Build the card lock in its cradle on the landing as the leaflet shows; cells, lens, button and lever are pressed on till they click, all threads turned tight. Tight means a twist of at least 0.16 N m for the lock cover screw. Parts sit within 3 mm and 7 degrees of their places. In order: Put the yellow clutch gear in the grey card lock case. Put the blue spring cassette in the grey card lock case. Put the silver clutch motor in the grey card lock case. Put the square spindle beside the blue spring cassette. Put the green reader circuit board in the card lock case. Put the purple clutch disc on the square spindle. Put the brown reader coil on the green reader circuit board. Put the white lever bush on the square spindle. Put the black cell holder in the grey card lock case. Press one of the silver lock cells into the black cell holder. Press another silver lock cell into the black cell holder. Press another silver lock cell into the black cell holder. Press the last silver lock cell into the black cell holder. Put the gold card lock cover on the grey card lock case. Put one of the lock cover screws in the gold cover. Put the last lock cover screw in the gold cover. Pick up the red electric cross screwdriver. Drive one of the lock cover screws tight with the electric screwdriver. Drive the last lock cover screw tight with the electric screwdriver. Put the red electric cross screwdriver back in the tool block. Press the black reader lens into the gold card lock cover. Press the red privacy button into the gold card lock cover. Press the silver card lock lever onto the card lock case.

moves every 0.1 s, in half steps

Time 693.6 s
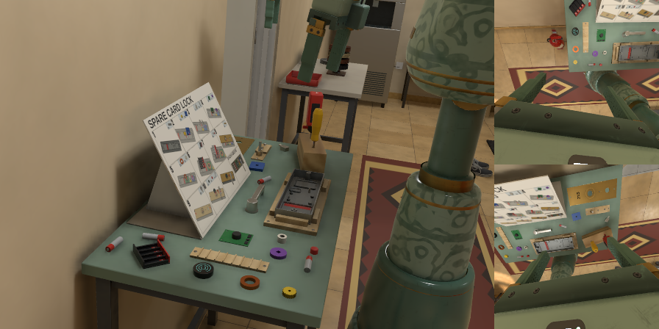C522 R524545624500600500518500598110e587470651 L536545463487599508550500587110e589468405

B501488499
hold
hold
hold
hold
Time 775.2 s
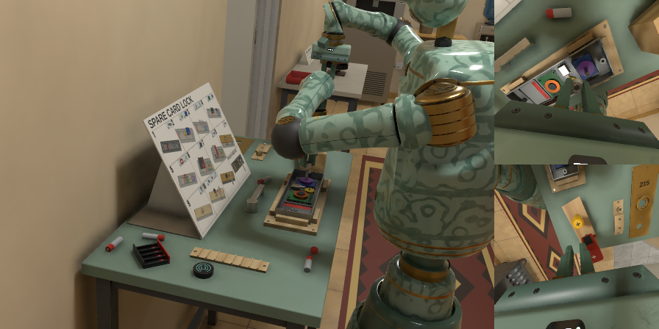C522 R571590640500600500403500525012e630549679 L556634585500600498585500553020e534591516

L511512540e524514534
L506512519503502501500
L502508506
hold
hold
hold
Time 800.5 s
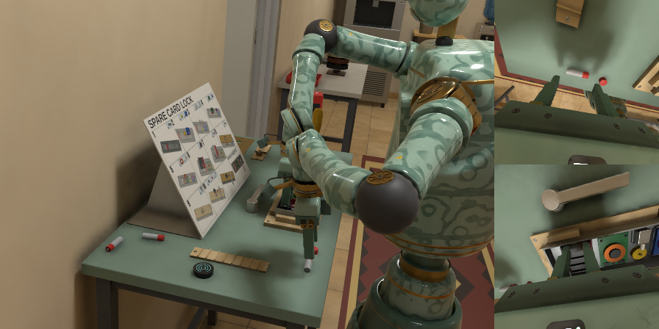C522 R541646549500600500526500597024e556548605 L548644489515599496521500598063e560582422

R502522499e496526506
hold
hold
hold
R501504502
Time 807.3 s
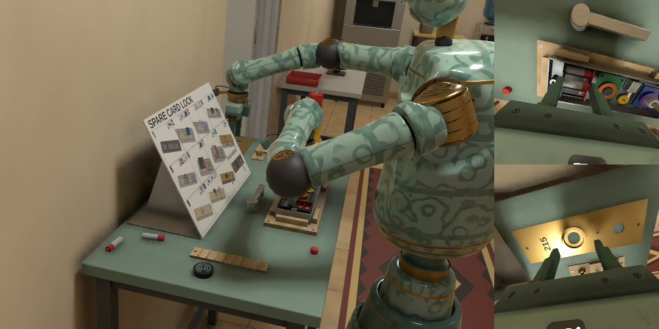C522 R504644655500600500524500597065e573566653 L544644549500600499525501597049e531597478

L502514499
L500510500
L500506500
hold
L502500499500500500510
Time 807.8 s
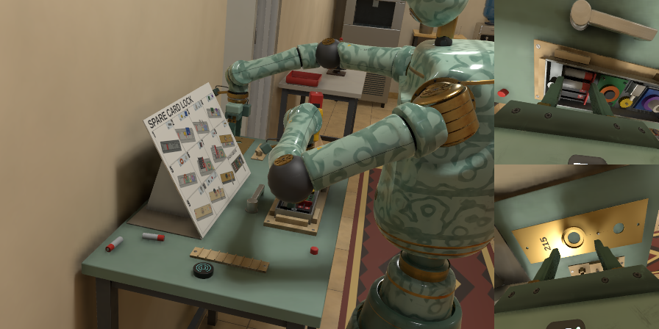C522 R504644655500600500524500597065e573566653 L544646549500600499525501597049e532599478

L500500500500500500507
hold
hold
L502498499
L502488499
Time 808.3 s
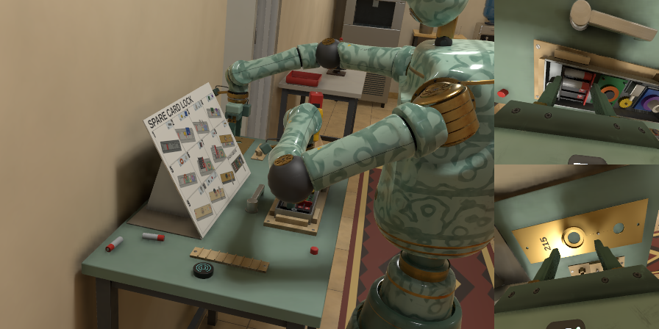C522 R504644655500600500524500597065e573566653 L544646549500600499525501597056e532599478

L502480499
L501486497
L499494498
L500498500
hold
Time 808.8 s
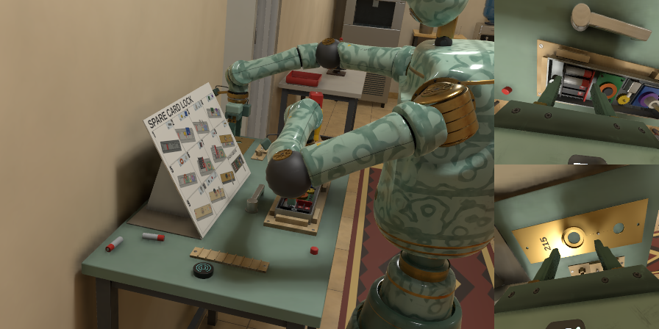C522 R504644655500600500524500597065e573566653 L544643549500600499525501597056e531597478

L502500499500500500468
hold
hold
hold
hold
L500504500
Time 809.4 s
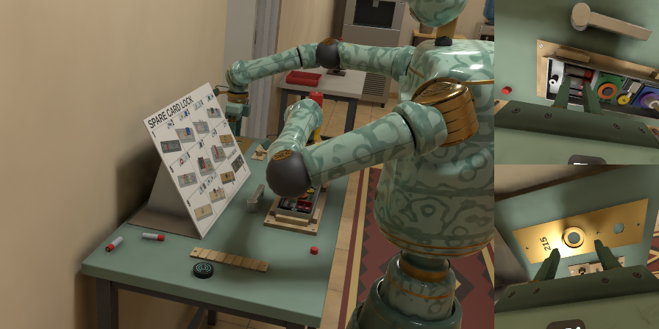C522 R504644655500600500524500597065e573566653 L544643549500600499525501597024e531597478

L500508500
L500510500
L500510500
L502510499e508514499
L502512499
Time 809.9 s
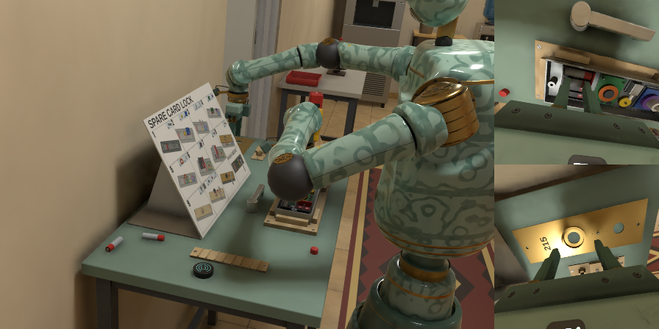C522 R504644655500600500524500597065e573566653 L544645549500600499525501597024e532599478

L502516499
L502520499500500500500
L502518499
L502522499
hold
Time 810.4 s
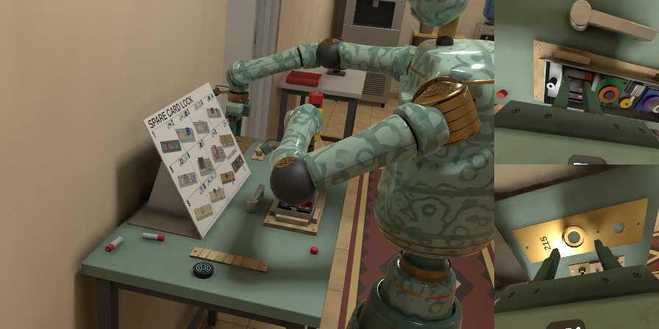C522 R504643655500600500524500597065e573566652 L544647549500600500525500597023e533600478

hold
L501504497500500500500
L499488496500502500500
L487476487501506502500
L475470477501512504500
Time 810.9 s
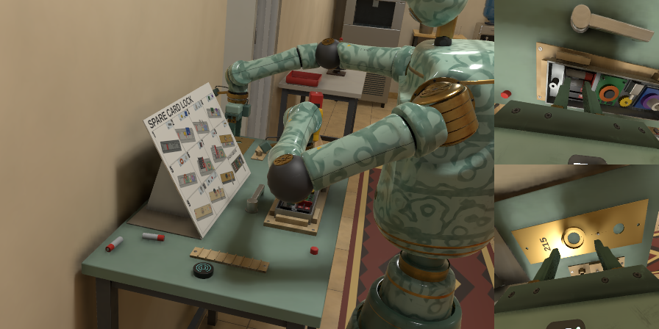C522 R504644655500600500524500597065e573566653 L543644548499600500528500596024e532598476

L460474463501522504500e504492456
L442482452502528506538
L435490444502532506500
L432492442502534506500
L432494442504534507500
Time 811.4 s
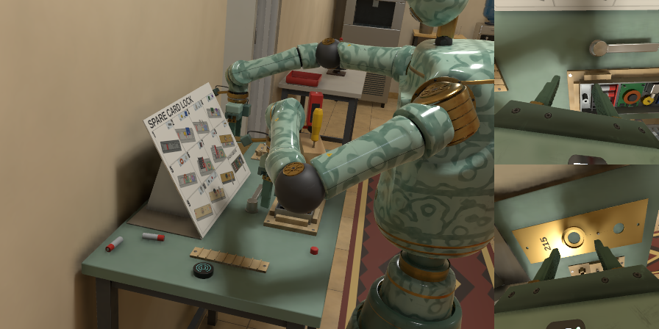C522 R504644655500600500524500597065e573566653 L527640535495600503552500585062e535596461

L432496442504536507500e528510446
L432496442504536507500e528512453
L431496445504534507500
L431498445504534507500
L431498445504536507500
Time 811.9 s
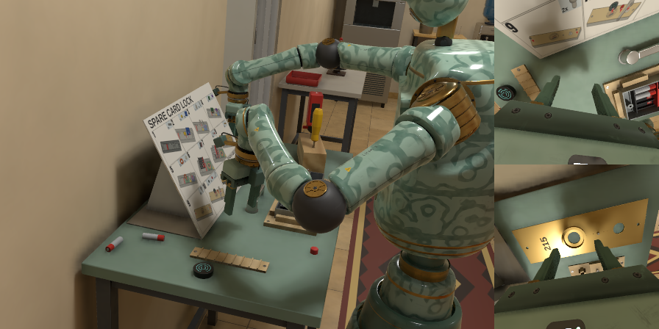C522 R504644655500600500524500597065e573566653 L508639519492599510577500564062e542598448

L430500448506536506500
L429500450506536504500
L428502454506536504500
L426502461508534506500
L427504472508534506500
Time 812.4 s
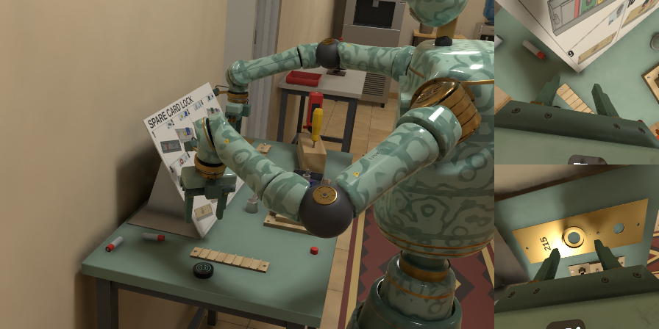C522 R504644655500600500524500597065e573566653 L487640506494598520594499534062e544599446

L428504480508536504500e478506541
L427508491507536502500
L430512500505534503500
L435510509506532504500
L446510514505528503500
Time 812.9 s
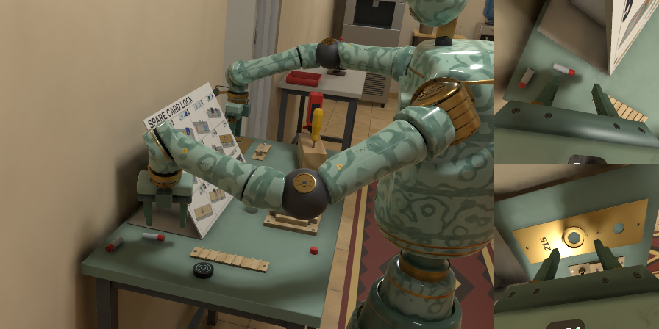C522 R504644655500600500524500597065e573566653 L468643503500596528600499502062e535597461

L461508515503520503500
L475504513501512504500
L490500508499506503500
hold
L500498500500500500500
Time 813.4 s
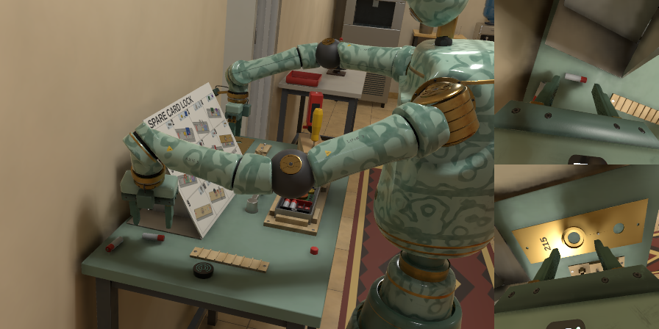C522 R504644655500600500524500597065e573566653 L462644505503596529600500490062e531593471

L500498500
hold
hold
hold
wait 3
L501510504500502500500
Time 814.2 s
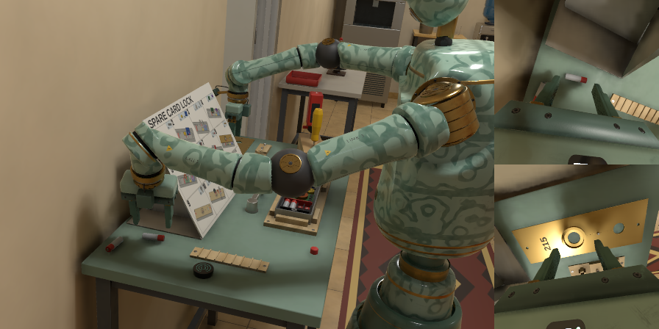C522 R504644655500600500524500597065e573566653 L462644505503596529600500491062e530593471

L503524508
L503534508500502500500
L502534506
L501528502
L503518501
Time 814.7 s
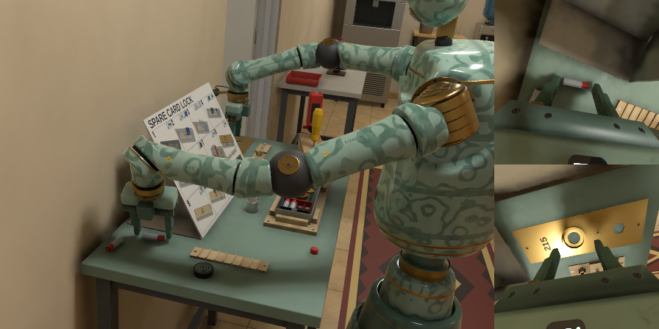C522 R504644655500600500524500597065e573566653 L462652507504595529599499489062e531595474

L503508501
hold
L500500500
L500500500500500500481
hold
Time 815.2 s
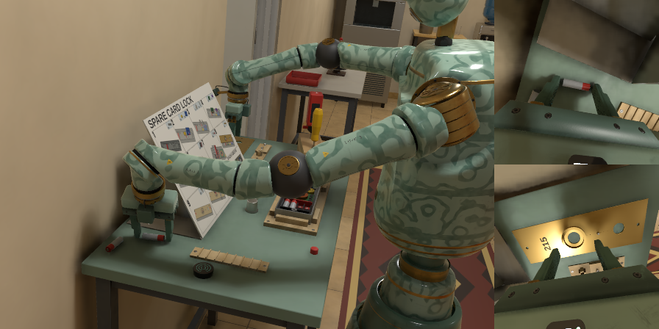C522 R504644655500600500524500597065e573566653 L462654507504596529599500489050e531595475

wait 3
L502498499500500500490
hold
hold
L503492497
L509484495498496501500
L521474489498490501500
